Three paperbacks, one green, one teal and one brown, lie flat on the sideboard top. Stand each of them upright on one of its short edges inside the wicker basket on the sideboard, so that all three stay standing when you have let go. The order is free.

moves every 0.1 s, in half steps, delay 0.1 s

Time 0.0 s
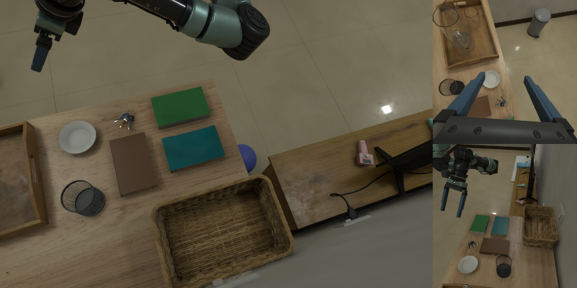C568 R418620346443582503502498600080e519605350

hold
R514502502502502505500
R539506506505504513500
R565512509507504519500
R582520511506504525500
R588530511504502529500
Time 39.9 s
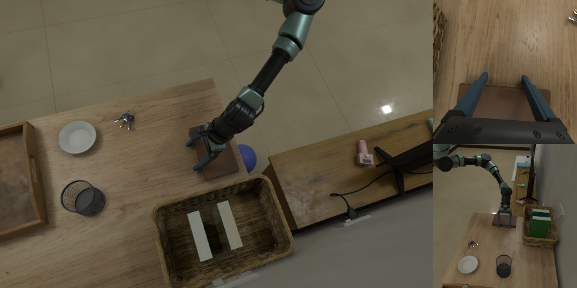C568 R496701318455588486469500595068e558616388

R564502511
R545498508
R523478507501496503500
R512456503503492508500
R508458506506484516500
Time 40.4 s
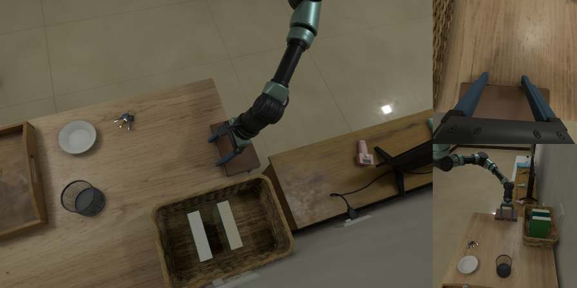C568 R512699321454588485468499595068e562615397

R511468510508478524500
R514476513509476527500
R515480514509476527503
R516482517509476527500
R518484518509476527500
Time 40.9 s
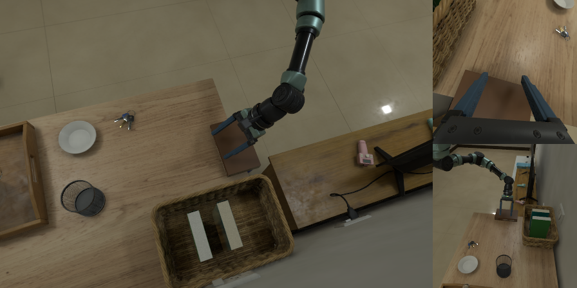C568 R515690324440578481452484586068e564617407

R518486518509476527500
R518486518509476527500
R519488520509476527500
R521490521509476527500
R521492521509478527500
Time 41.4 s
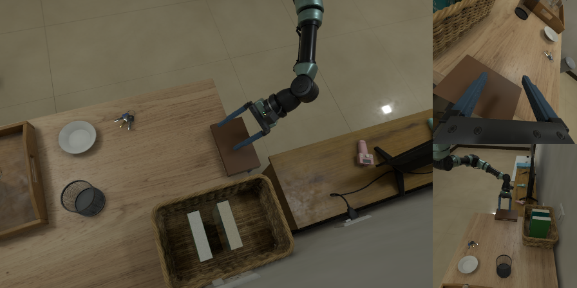C568 R520686329428563471440463571071e564623419

R520494523509478527500
R522494524509476527500
R524496525509476527503
R524498525511478528500
R524498525511478528500
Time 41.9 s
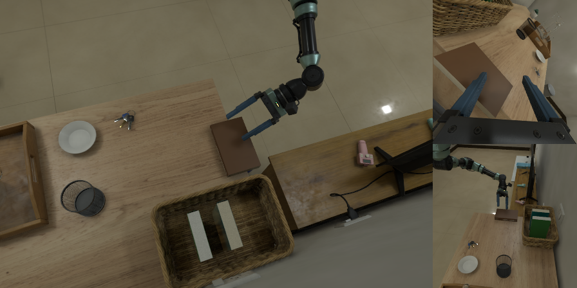C568 R526684336421546459438442553074e561630431

R524500523509476527500
R523502522509476527500
R520504523509478527500
R519508520509478527500
R520510519511478528500
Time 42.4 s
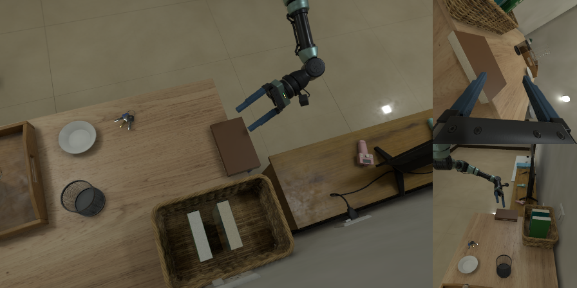C568 R533684342422530445447422533074e556636442

R518512518511478528500
R516516517509478527500
R514518513508478529500
R513522511508478529500
R510526511508480529500
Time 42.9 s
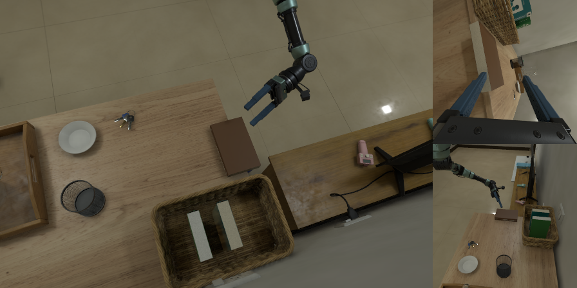C568 R537688347430515430465408515074e549642448

R509530509508480529500
R505534507509480527500
R505536504509480527500
R502534501507482523500
R500528500505488518500
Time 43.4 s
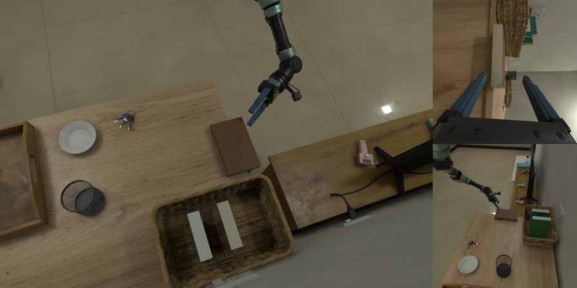C568 R540697349442504418490401503074e541650451

R500520500505492513500
R500512500
hold
hold
hold
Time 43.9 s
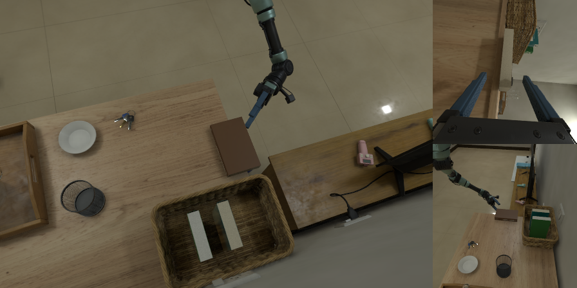C568 R540702349448501415500400499074e538653450

R485500480500498500497
R473500460500498500488
R469500454
R473500456500500500494
R477500465
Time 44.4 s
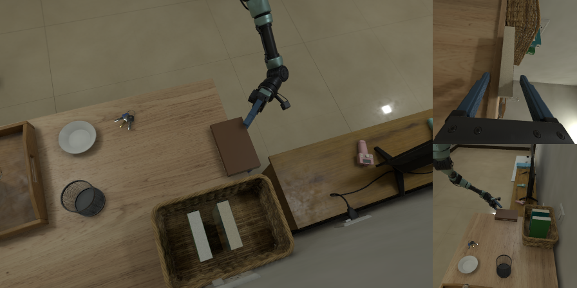C568 R534702341448501414500400500057e537655448

R484500474
R493500488
R499500497
hold
R500500500500498500460
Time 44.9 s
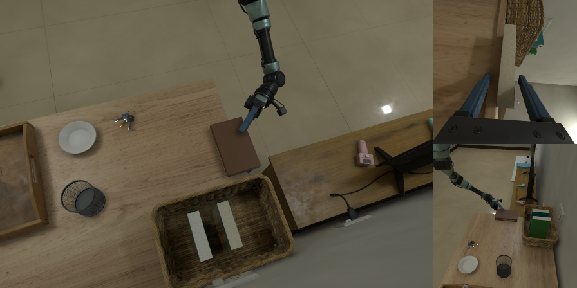C568 R531702337449500414500400500056e537657445

R500500500500500500460
R500500500500500500460
R502500501500500500462
hold
hold
hold
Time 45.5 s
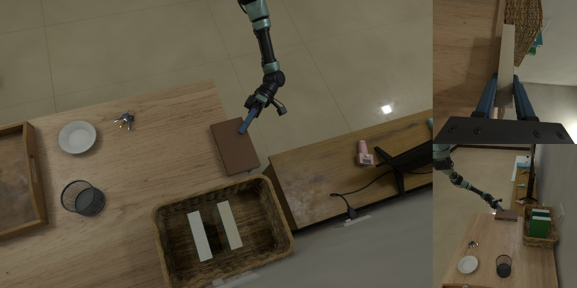C568 R531701337449500414500400500028e537657446

hold
R497480501
R491454500503498504500
R469432496506496514500
R449424491510494525500
R444422486512492530500
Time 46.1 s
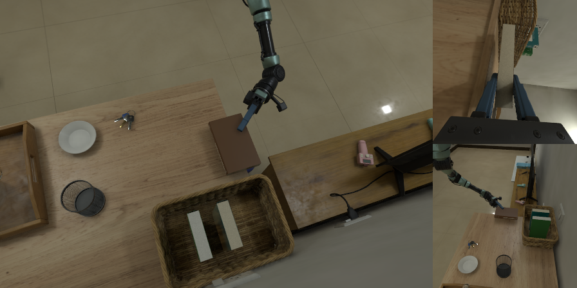C568 R528693336450501413504400496028e537653452

R452424484514490531500
R463426480514488531500
R472428475512488530500
R483432472513486528500
R491434469513484528500
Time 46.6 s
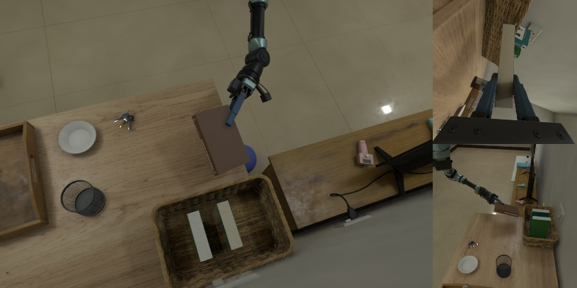C568 R517673331461502408533407484028e539645460

R498436468514482527500
R503438466514482527500
R511440463512482526500
R516442461513480524500
R520446463513480524500
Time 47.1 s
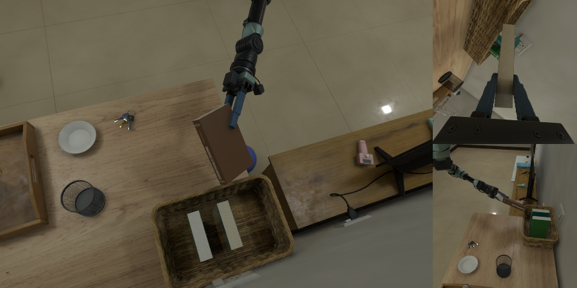C568 R517656321476508403559422479028e545640456

R521450461513480524500
R522456459514478522500
R520462459516478523500
R517468460513478524500
R517472460513478524500
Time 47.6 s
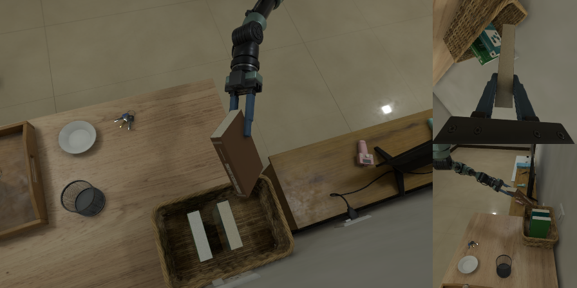C568 R523643310494520402579441483028e554638442

R517478460514478522500
R516484459514478522500
R516488459511478523500
R516492459512478521500
R514496458514478522500
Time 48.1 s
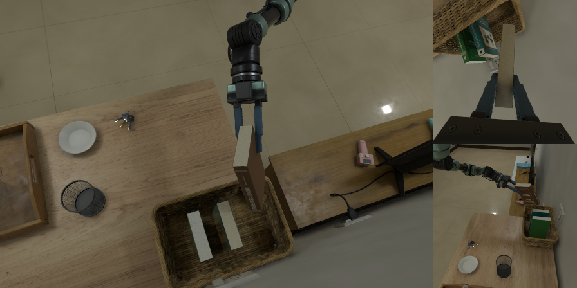C568 R527638298508535407593462494028e557639421

R512500457514478522500
R512502457514476522500
R511504459512476521500
R509508458512478521500
R509512458514478522500
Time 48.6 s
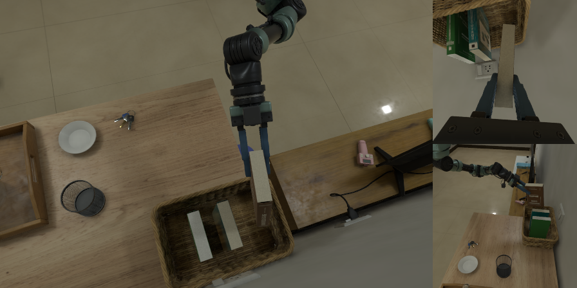C568 R531639287519551416598483512028e555636399

R508514461513478520500e484478446
R507512468510482516500
R505508476507486512500
R503506484505490509500
R502502492
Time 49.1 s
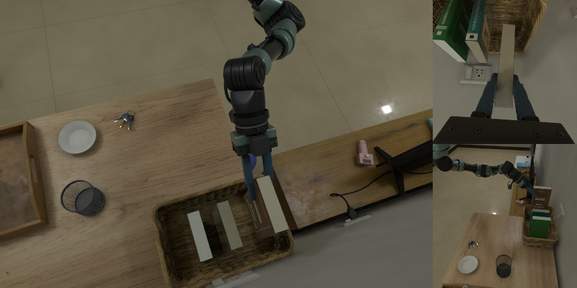C568 R533643277523565428596498529028e550631384

hold
R500498500
hold
R500502500
R499528502
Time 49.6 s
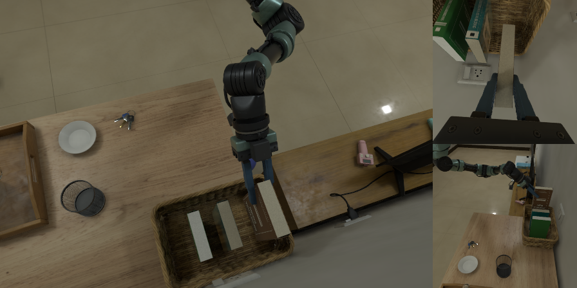C568 R533643275523566428595500531028e550631383

R499558502
R500580500e490540522
R500588500e488540521
R501580503e486538520
R499566502e486532515
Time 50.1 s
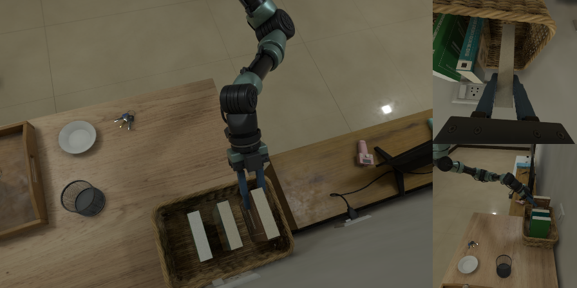C568 R533663275523566428595499531028e547639387

R499550502e489522510
R499536502
R501524503
R499518502
R500512500
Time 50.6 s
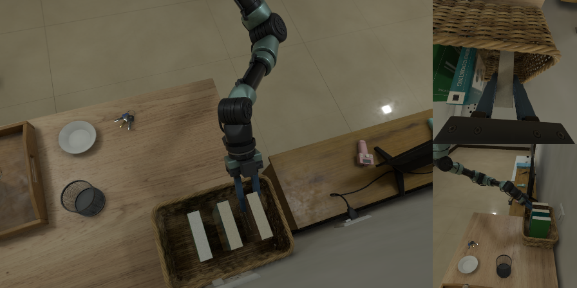C568 R533673276523565428595500530028e544646391

hold
hold
R500500500500500500500
hold
hold
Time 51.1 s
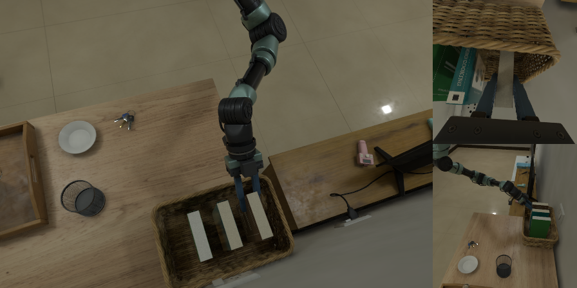C568 R533673276523565428595500530028e544646391

hold
R500498500
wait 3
R500500500500500500520
hold
hold
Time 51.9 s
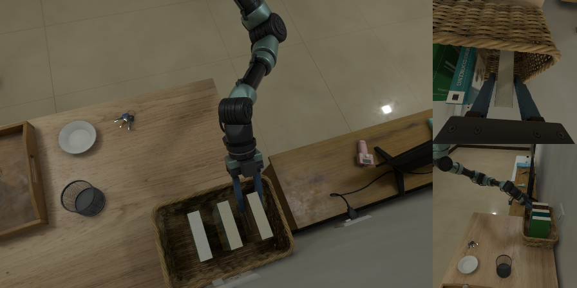C568 R533673275523565428595500530045e544646391

hold
R497498505
R492484521502498501500
R489468537502498501507
R484450552
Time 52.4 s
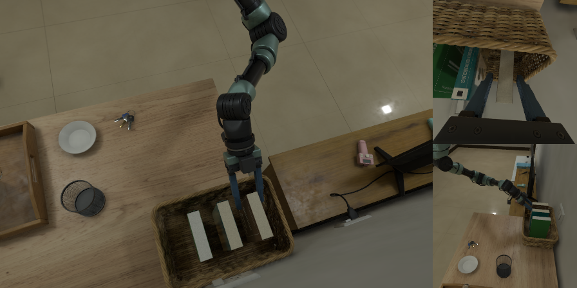C568 R532671279523566428595500531048e545646392

R480440559500500500518e517492524
R483442558e519488520
R484450552500500500511
R487462540
R491476527
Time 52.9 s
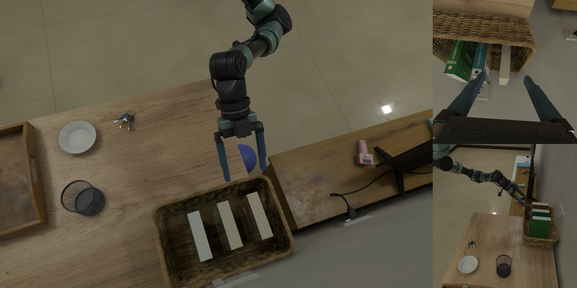C568 R527656294523565428595500531080e548645398

R497488512
hold
R500500500
hold
hold
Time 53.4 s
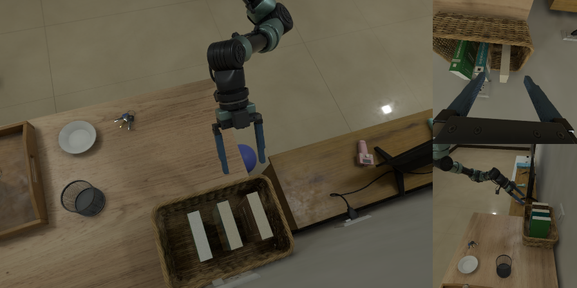C568 R526654296524566428595500531080e549645398

hold
hold
hold
hold
hold
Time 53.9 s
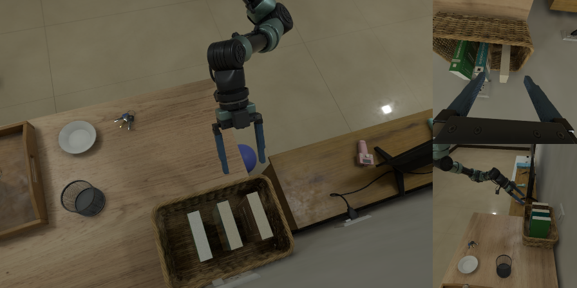C568 R526654296523566428595500531080e549645398

done
